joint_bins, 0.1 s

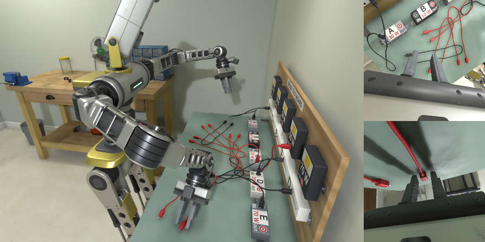R joints 87 35 -126 101 76 -96 -4, 362 -302 866, -17 -65 -74, 97 -26 0, 27. L joints 89 82 -79 98 -76 77 -30, 452 390 1083, 31 -31 -90, -72 -70 0, 27. Torso joints 463. Base. Camera 491 -785 1474, -22 87 -44, 97 24 -3

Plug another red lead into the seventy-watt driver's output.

128 128 128 128 128 128 128 0 128 128 128 128 128 128 128 62 128 128 128 128
